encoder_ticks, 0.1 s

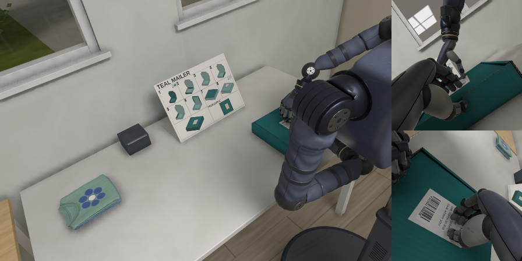R joints 79 32 -114 91 115 -35 -60, 457 -48 74, 0 -1 -100, -15 99 -1, 14, tips 15 32 125, 21 62 126, 4 61 125, -12 62 122, -28 64 110. L joints 4 11 -90 97 -82 -85 94, 308 -70 67, 75 -6 -65, -65 4 -76, 26, tips 15 -27 125, 21 -67 126, 4 -67 125, -12 -68 122, -27 -70 109. Torso joints 785. Base. Camera -322 664 902, 74 -24 -63, -41 -90 -14
2948,2407,755,3081,3359,1646,1365,14,15,32,125,21,62,126,4,61,125,-12,62,122,-28,64,110,2092,2173,1025,3149,1110,1079,3122,26,15,-27,125,21,-67,126,4,-67,125,-12,-68,122,-27,-70,109,785,0,0,2048

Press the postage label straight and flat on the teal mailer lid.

2928,2393,774,3035,3375,1626,1332,20,9,28,125,21,63,126,4,63,127,-12,62,122,-28,64,110,2094,2173,1027,3149,1113,1081,3121,25,15,-27,124,21,-67,126,4,-68,125,-12,-68,122,-28,-70,109,784,0,0,2048
